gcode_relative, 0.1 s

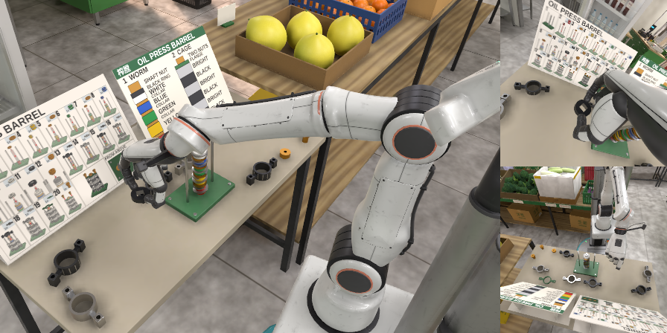R 581 34 161, 5 13 -99, 94 -34 0, 21, tips 23 38 154, 25 96 156, 9 64 89, -15 61 80, -31 59 72. Base. Camera 73 635 959, 27 -69 -67, -91 -41 6

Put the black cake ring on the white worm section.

G91 G1 X-2.0 Y-10.6 Z8.9 A0.0 B0.0 C2.8 S5.8
